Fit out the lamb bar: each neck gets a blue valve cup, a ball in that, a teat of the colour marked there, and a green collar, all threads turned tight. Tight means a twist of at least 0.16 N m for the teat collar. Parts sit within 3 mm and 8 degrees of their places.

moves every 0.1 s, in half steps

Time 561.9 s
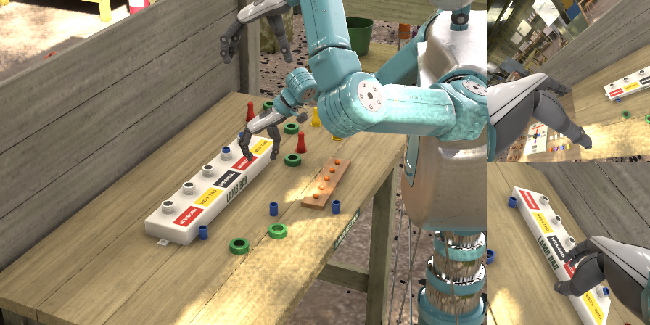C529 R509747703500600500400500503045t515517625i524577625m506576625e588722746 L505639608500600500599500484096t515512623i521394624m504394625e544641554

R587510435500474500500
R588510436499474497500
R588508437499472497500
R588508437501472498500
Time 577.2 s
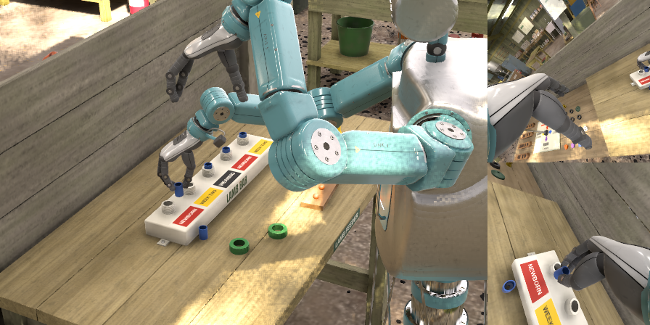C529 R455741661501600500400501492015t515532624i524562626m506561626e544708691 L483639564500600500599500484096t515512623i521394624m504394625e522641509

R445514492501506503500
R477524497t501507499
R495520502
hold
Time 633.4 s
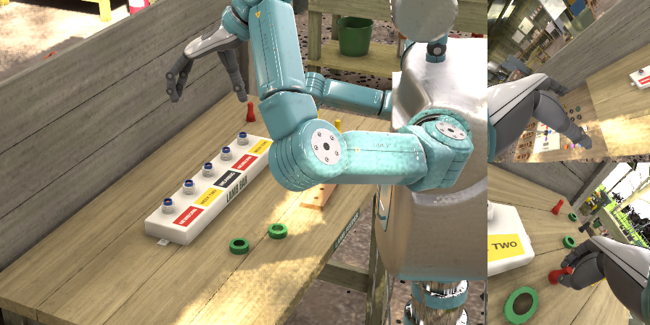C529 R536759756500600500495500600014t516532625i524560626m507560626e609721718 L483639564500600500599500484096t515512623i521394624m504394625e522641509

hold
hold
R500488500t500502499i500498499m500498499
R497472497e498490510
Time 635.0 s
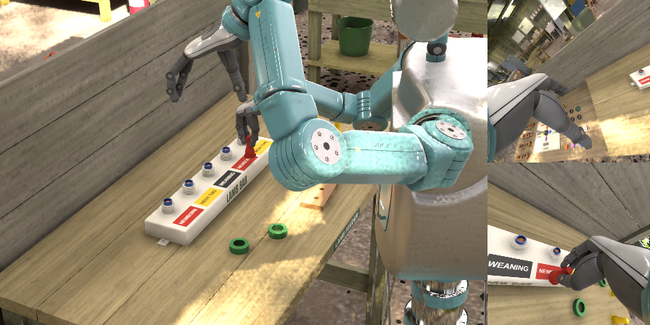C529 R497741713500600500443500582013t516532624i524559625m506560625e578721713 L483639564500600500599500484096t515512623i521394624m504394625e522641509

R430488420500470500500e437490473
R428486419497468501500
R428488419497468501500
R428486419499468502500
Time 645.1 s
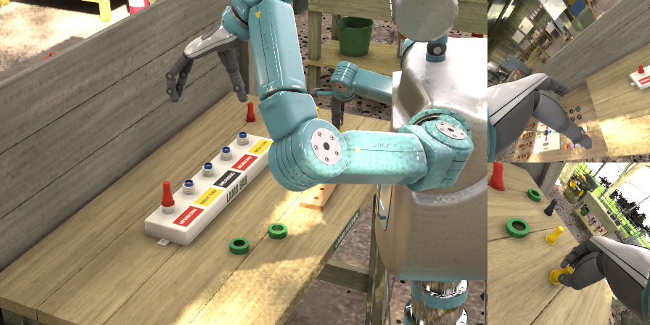C529 R564760775500600500512500599013t515533624i524560625m506562625e626717716 L483639564500600500599500484096t515512623i521394624m504394625e522641509

hold
hold
R496488498
R490474493
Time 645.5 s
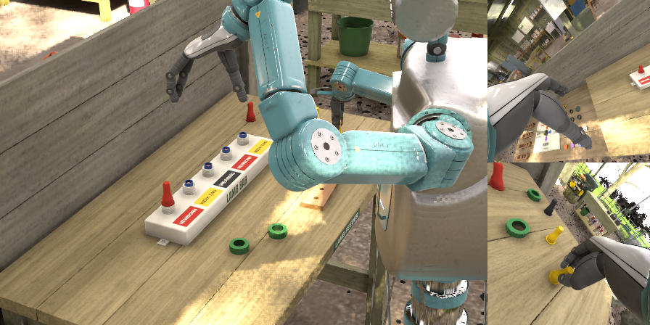C529 R564759775500600500513500599012t515533624i524559625m507562626e626717716 L483639564500600500599500484096t515512623i521394624m504394625e522641509

R470466474500496500500
R449466452500492500500e477496514
R431470438500484500500
R421476429500478500500
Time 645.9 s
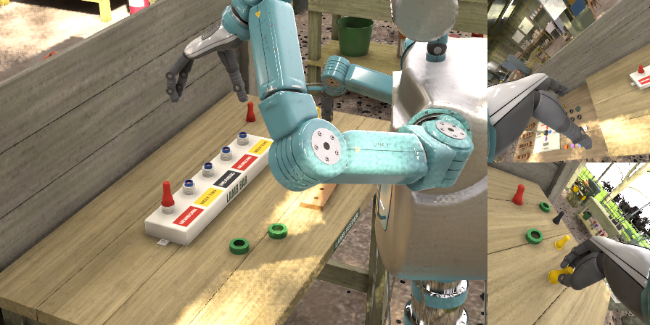C529 R556752768500600501508499600012t515533624i524559625m507562626e621717719 L483639564500600500599500484096t515512623i521394624m504394625e522641509

R417482425498476499500
R417482425498474499500
R418482426500472500500
R418482426500472500500
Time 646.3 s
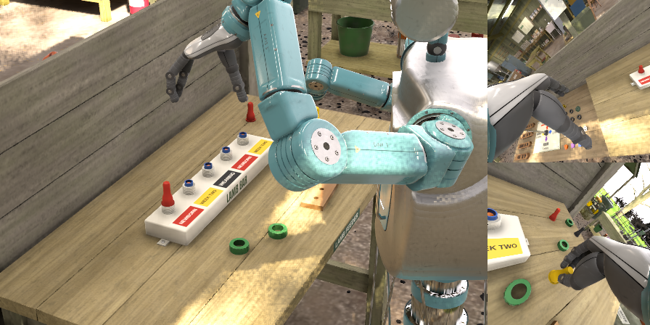C529 R536748750500600501487499599012t515533624i524559625m507562626e610718720 L483639564500600500599500484096t515512623i521394624m504394625e522641509

R417484425497474501500e434504502
R417484425497474501500
R418484426500474500500
R418482426500472500500
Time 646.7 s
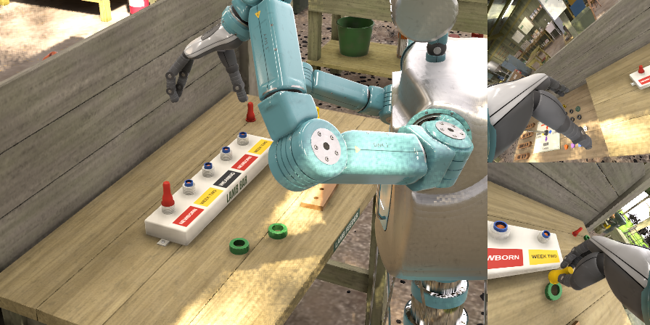C529 R518744734501600501468500595012t515533624i524559625m507562626e595719720 L483639564500600500599500484096t515512623i521394624m504394625e522641509

R417484423497472501500
R417484423499474502500
R418484426499474502500
R418482426499474502500
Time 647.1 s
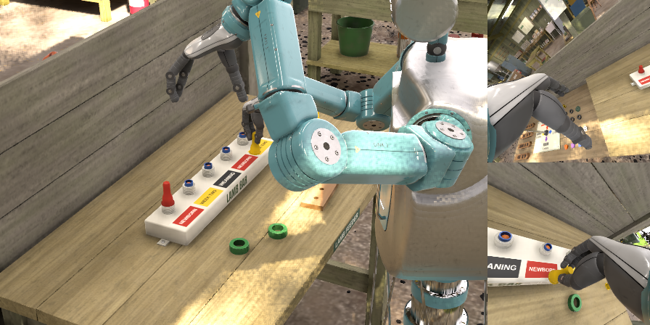C529 R502741720500600501452500588012t515533624i524559625m507562626e578720714 L483639564500600500599500484096t515512623i521394624m504394625e522641509

R418482426500474500500
R417482425500474500500
R417484425499472502500
R418484426499472502500
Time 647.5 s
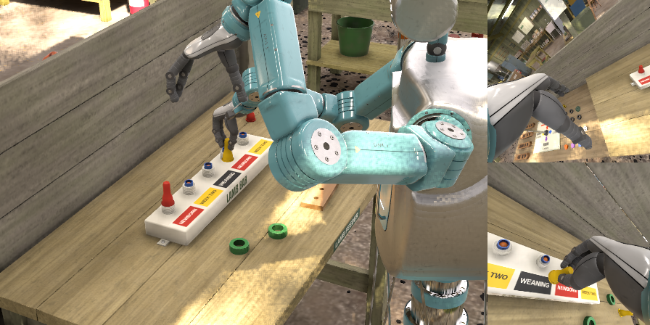C529 R484737704501600501435500576012t515533624i524559625m507562626e562717705 L483639564500600500599500484096t515512623i521394624m504394625e522641509

R418484426499474502500e434472461
R418486426499476502500
R425496431500482500500
R435508439498490499500
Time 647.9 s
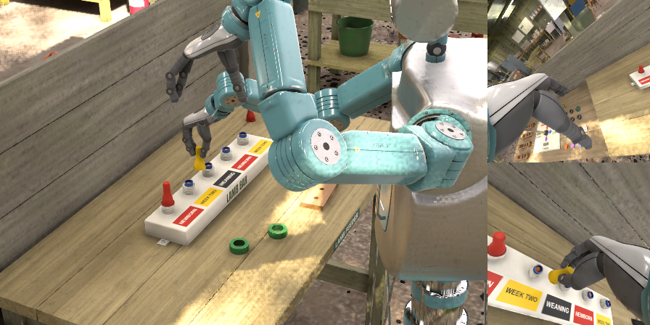C529 R465734687501600501422500562012t515533624i524559625m507562626e548711696 L483639564500600500599500484096t515512623i521394624m504394625e522641509

R459520463497496501500
R486526487499498502500
R500520500
hold
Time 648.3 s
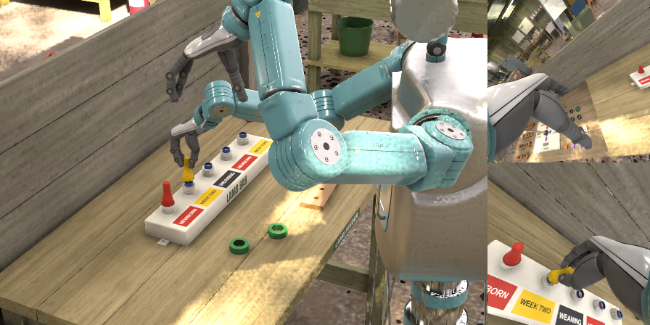C529 R459738682501600500420500560012t515533624i524559625m507562626e546710691 L483639564500600500599500484096t515512623i521394624m504394625e522641509

hold
hold
R506504496506500507500
R512506492510500513500
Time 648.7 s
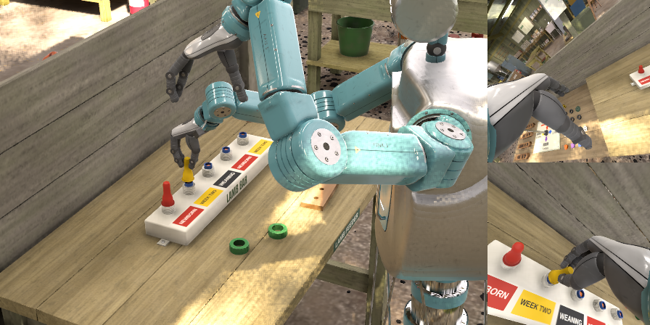C529 R460739682498600502420498560012t515533624i524559625m507562626e546711691 L483639564500600500599500484096t515512623i521394624m504394625e522641509

R513506490513500516500
R509502493513500516500
R509506495513500514500
R507510494512500514500
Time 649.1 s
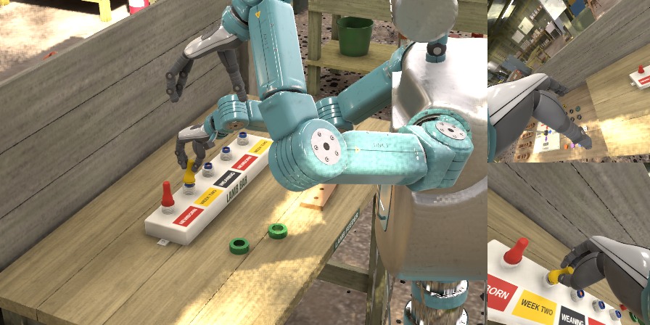C529 R462740680487599511421483559012t515533624i524559625m507562626e551716692 L483639564500600500599500484096t515512623i521394624m504394625e522641509

R501508498
R494504504500500500500
R489504511492502488500
R487506510485500478500
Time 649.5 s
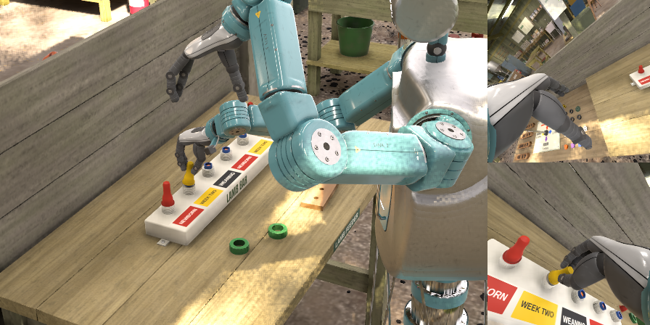C529 R461741681485598513422480559012t515533624i524559625m507561626e551716692 L483639564500600500599500484096t515512623i521394624m504394625e522641509

R491508507482500477500
R492508503484500480500
R495506502491500490500
hold
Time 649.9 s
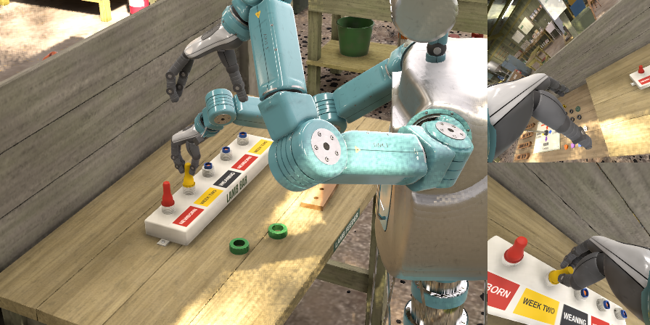C529 R459743682500600501420500560012t515533624i524558625m507561626e547712690 L483639564500600500599500484096t515512623i521394624m504394625e522641509

hold
hold
Rt500501500
Rt500499500i500501500m500501500
R501502503t500498500i500502500m500502500
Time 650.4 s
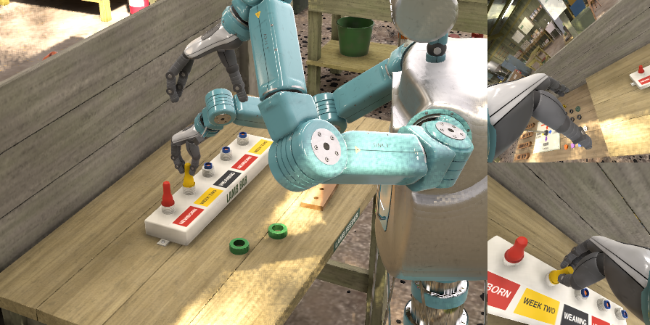C529 R459743682500600501420500560012t515533624i524559625m507562626e547712690 L483639564500600500599500484096t515512623i521394624m504394625e522641509

Rt500498500i500503500m500503500
Rt500497500i500503500m500503500
Rt500493500i500508500m500506500
Rt500493500i500509501m500506500
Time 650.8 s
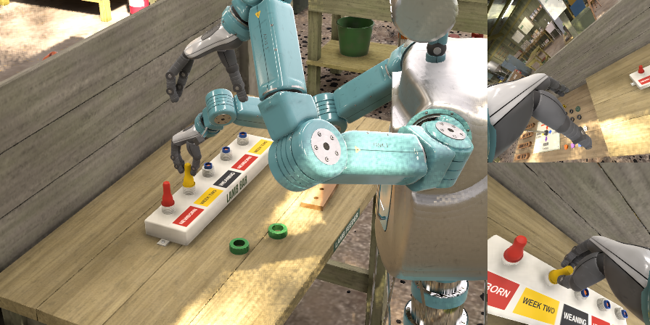C529 R460743682500600501420500561018t515530624i524562625m507565626e547712690 L483639564500600500599500484096t515512623i521394624m504394625e522641509

hold
hold
hold
hold
R498498499
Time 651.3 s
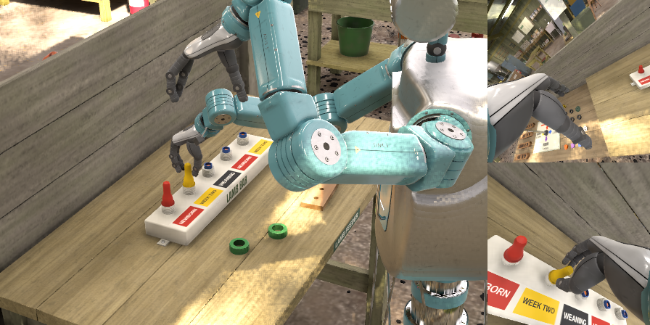C529 R460743682500600501420500561031t515524624i524570626m507570626e547712690 L483639564500600500599500484096t515512623i521394624m504394625e522641509

R500488500
R502474501
R513456516500502500500
R526450535500506500500e506490533
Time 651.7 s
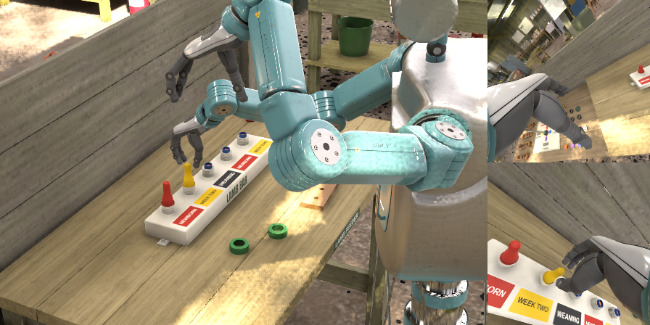C529 R461736684500600501421499561031t515524624i524570626m507570626e546711691 L483639564500600500599500484096t515512623i521394624m504394625e522641509

R546468561500516500500e523500547
R560492578500524500500
R567506587499528497500
R566510589499532497500
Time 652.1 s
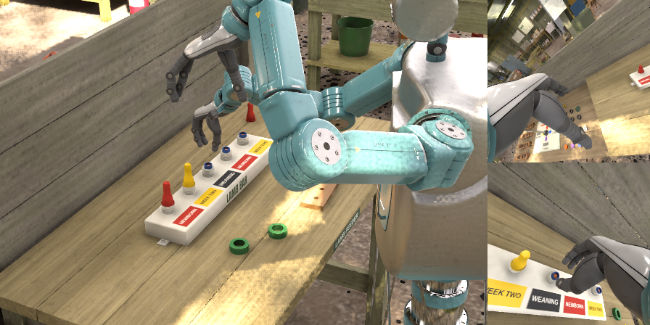C529 R472734698500600501431500572031t515524624i524570626m507570626e554713702 L483639564500600500599500484096t515512623i521394624m504394625e522641509

R566510589500534500500
R567512587500532500500
R567512587501532498500
R565512587501534498500
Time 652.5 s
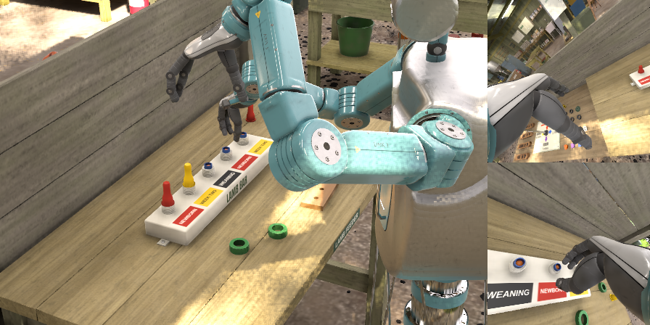C529 R489737720500600500454500589031t515524624i524570626m507570626e566716710 L483639564500600500599500484096t515512623i521394624m504394625e522641509

R565510587500534500500
R567512587500532500500e552498537
R567512587500532500500
R566510589501532498500
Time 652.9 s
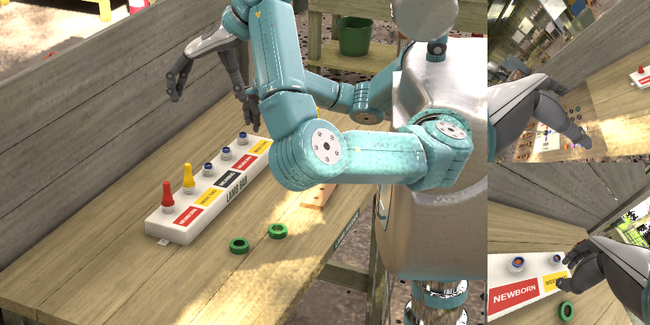C529 R503739738500600500476500597031t515524624i524570626m507570626e577716717 L483639564500600500599500484096t515512623i521394624m504394625e522641509

R566510589501532498500
R567512587500534500500
R567512587500534500500
R567512587503532499500
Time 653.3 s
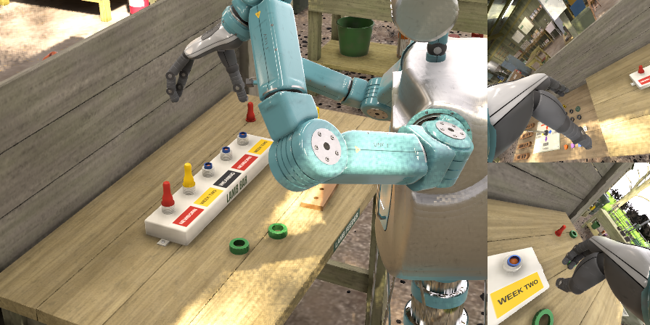C529 R518742757500600499501501600031t515524624i524570626m507570626e586716722 L483639564500600500599500484096t515512623i521394624m504394625e522641509

R565512587503532499500e534488521
R565510587500532500500
R567510587500534500500
R566512589500534500500
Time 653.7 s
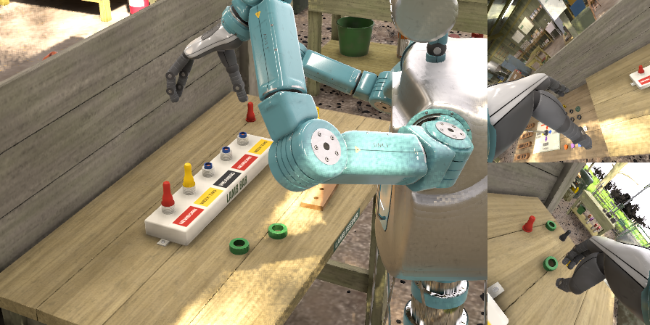C529 R531744774500600499522501597031t515524624i524570626m507570626e592713726 L483639564500600500599500484096t515512623i521394624m504394625e522641509

R567512587502532501500
R565512587503528499500
R559518580501522498500
R551522570500516500500
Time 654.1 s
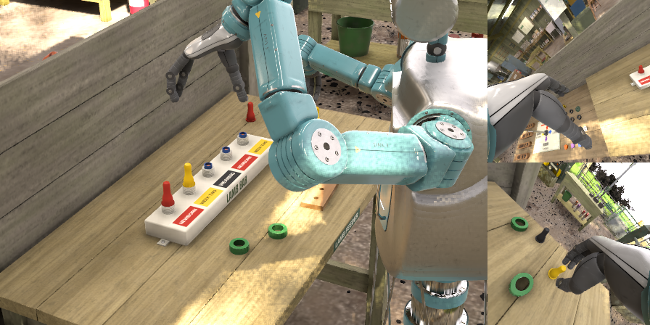C529 R546748794500600499544501590031t515524624i524570626m507570626e594709729 L483639564500600500599500484096t515512623i521394624m504394625e522641509

R535526545
R518522523
R508514508503500499500
hold
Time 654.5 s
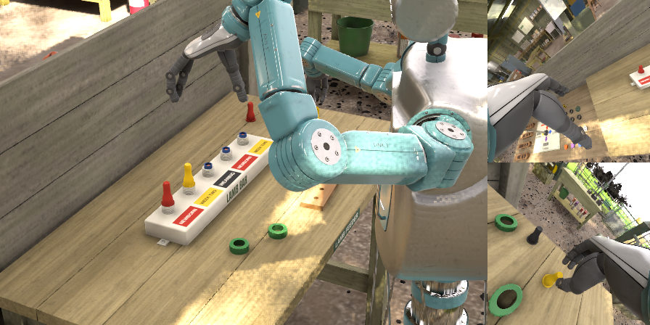C529 R550751799500600500546500589031t515524624i524570626m507570626e595709729 L483639564500600500599500484096t515512623i521394624m504394625e522641509

hold
hold
R498512499t500505500i500494500m500494500
R498524499
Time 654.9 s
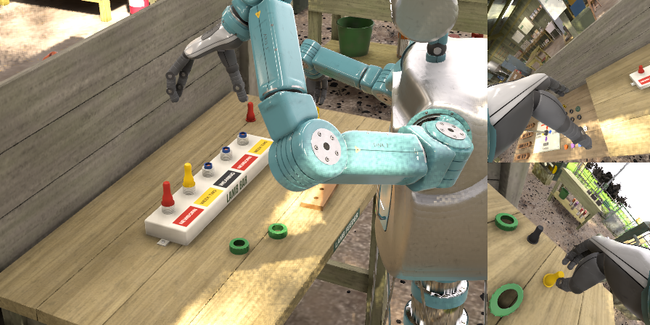C529 R550753799500600500545500589026t515526624i524567626m507567626e595709729 L483639564500600500599500484096t515512623i521394624m504394625e522641509

R500532500t500505500i500493500m500494500
R500534500t500504500i500494500m500494500
R500526500t500504500
R498514499t500504500
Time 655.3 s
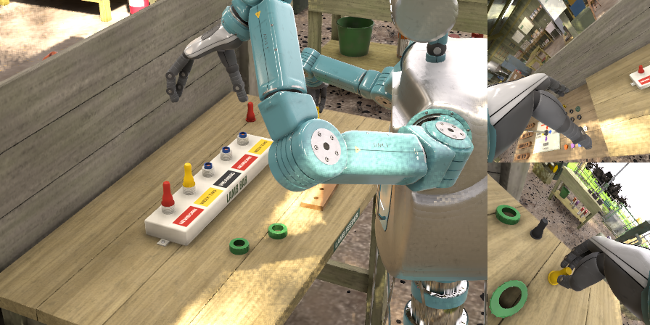C529 R550759799500600500545500589015t515531624i524560626m507561626e594711728 L483639564500600500599500484096t515512623i521394624m504394625e522641509

R500506500t500501499i499498499m500498499
Ri499498499
Rt500499500
Ri500499500
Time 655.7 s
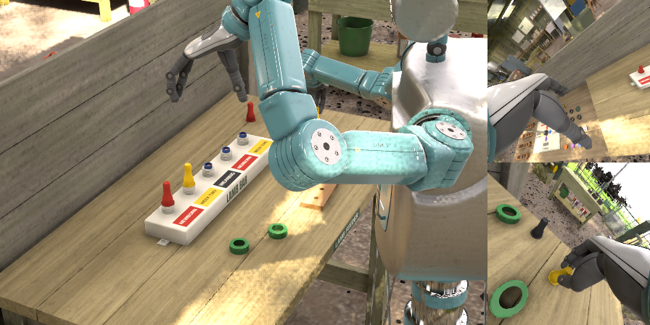C529 R550759799500600500545500589014t515530624i523559625m507560625e594711727 L483639564500600500599500484096t515512623i521394624m504394625e522641509

Rt500501500
hold
Ri500499500
hold
R500498500
R498488499e504492506
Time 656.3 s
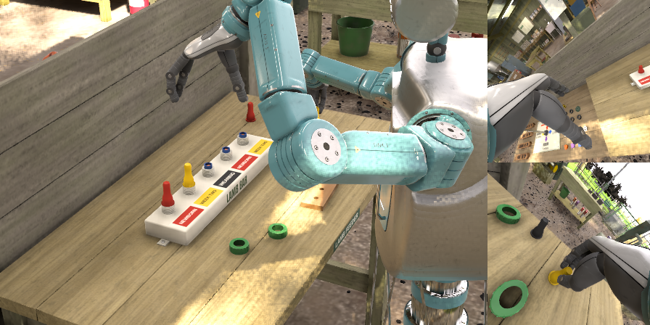C529 R550759799500600500545500589013t515531624i524558625m507560625e594711728 L483639564500600500599500484096t515512623i521394624m504394625e522641509

R492476494500498500500
R473464476500492500500
R452458455500482500500
R436460442500472500500
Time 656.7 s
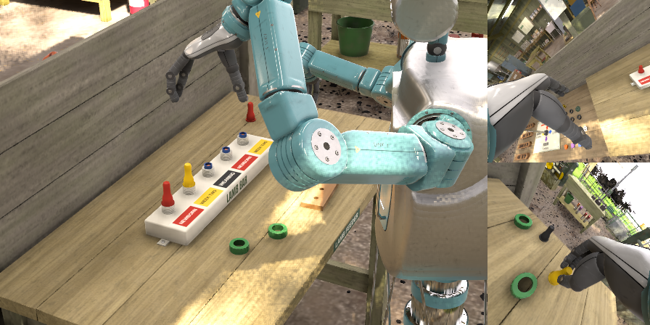C529 R543751792500600501537499593013t515531624i524558625m507560625e594710728 L483639564500600500599500484096t515512623i521394624m504394625e522641509

R426464434498466499500
R422468432497462501500
R422470432499462502500
R423470430500462500500
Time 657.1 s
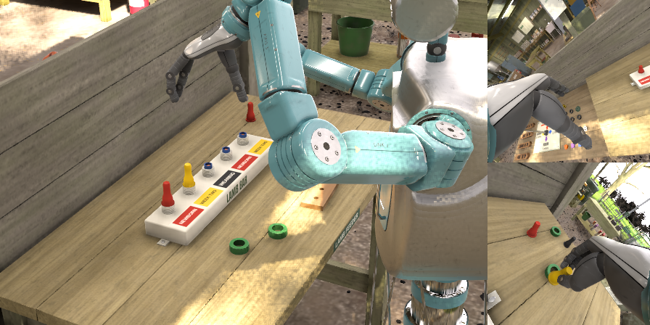C529 R526744778500600500510500599013t515531624i524558625m507560625e591712726 L483639564500600500599500484096t515512623i521394624m504394625e522641509

R421470429500462500500e471496496
R421470429500462500500
R423470430500462500500
R423472430497462501500
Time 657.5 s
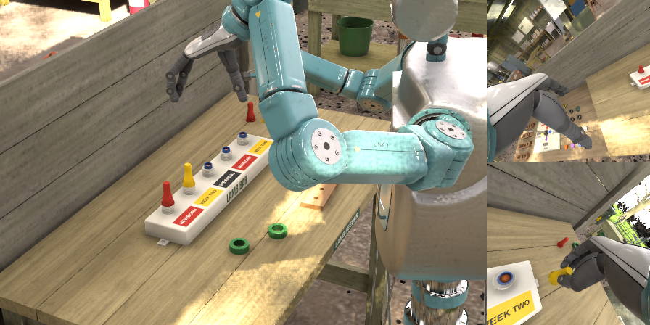C529 R509738762500600501482499598013t515531624i524558625m507560625e584711725 L483639564500600500599500484096t515512623i521394624m504394625e522641509

R423474430497462501500
R426484434499468502500
R436498442500478500500
R460514466500488500500
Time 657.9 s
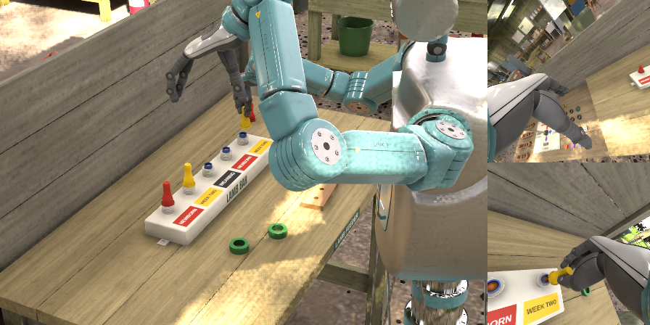C529 R495735750500600500463500593013t515531624i524558625m507560625e574711721 L483639564500600500599500484096t515512623i521394624m504394625e522641509

R486522487
R498518499
hold
hold
hold
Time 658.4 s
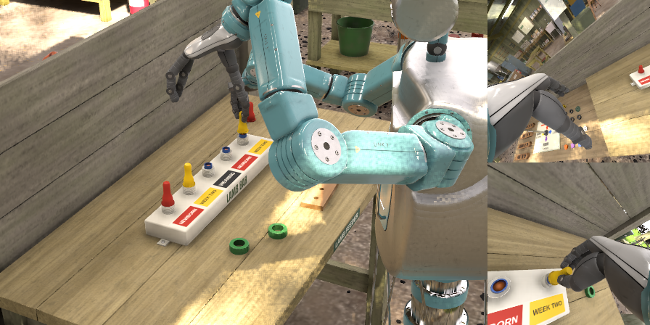C529 R493739749500600500461500592013t515531624i524558625m507560625e573712720 L483639564500600500599500484096t515512623i521394624m504394625e522641509

R504504491515500506500
R508508482529500513500
R506510481528500512500
R505510489520500509500
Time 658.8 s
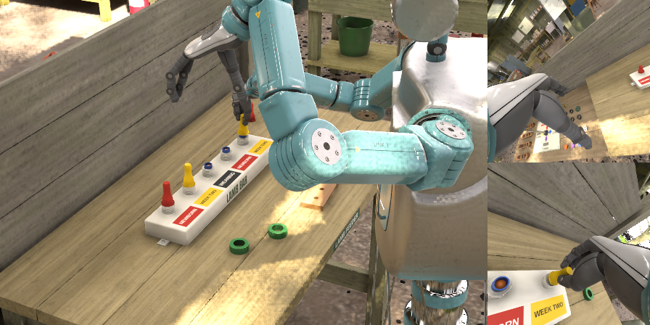C529 R494740747495599513461486591013t515531624i524558625m507560625e578715719 L483639564500600500599500484096t515512623i521394624m504394625e522641509

R499508497
R497504507500500500500
R495504511485500494500
R495508513476500490500
